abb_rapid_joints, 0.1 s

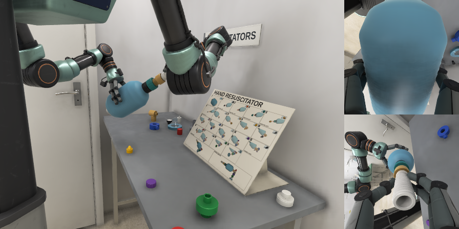R joints 22 9 95 69 -109 85, 496 -100 337, -9 82 -57, 47 -47 -74, 19, tips 0 -18 144, 12 18 146, -12 17 145. L joints 12 -1 97 35 -107 -163, 475 99 210, -2 -57 -82, 99 7 -7, 117, tips 0 67 146, 12 -67 147, -12 -67 147. Torso joints 937. Base. Camera -306 -484 396, 88 40 -25, 42 -91 4
T_ROB_R: MoveAbsJ [22.3,9.4,94.9,69.5,-108.9,85.4], vmax, fine, tool0;
T_ROB_R: g_MoveTo 18.7;
T_ROB_R: Set_thumb [0.0,-18.1,144.3];
T_ROB_R: Set_index [11.5,18.3,146.0];
T_ROB_R: Set_middle [-11.5,17.1,145.3];
T_ROB_L: MoveAbsJ [12.4,-1.1,96.7,35.1,-106.7,-163.2], vmax, fine, tool0;
T_ROB_L: g_MoveTo 117.0;
T_ROB_L: Set_thumb [0.0,66.8,146.2];
T_ROB_L: Set_index [11.5,-67.2,146.8];
T_ROB_L: Set_middle [-11.5,-67.4,147.0];
Set_torso [936.7];
Set_base [0.0,0.0,0.0];

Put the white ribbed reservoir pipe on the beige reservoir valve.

T_ROB_R: MoveAbsJ [21.8,7.8,94.7,67.8,-108.8,84.8], vmax, fine, tool0;
T_ROB_R: g_MoveTo 3.6;
T_ROB_R: Set_thumb [0.0,3.9,134.8];
T_ROB_R: Set_index [11.5,-0.8,139.1];
T_ROB_R: Set_middle [-11.5,-0.4,138.3];
T_ROB_L: MoveAbsJ [12.5,-1.5,97.0,35.3,-106.8,-163.3], vmax, fine, tool0;
T_ROB_L: g_MoveTo 102.1;
T_ROB_L: Set_thumb [0.0,17.9,146.2];
T_ROB_L: Set_index [11.5,-25.1,148.9];
T_ROB_L: Set_middle [-11.5,-25.6,149.3];
Set_base [0.1,0.0,0.0];
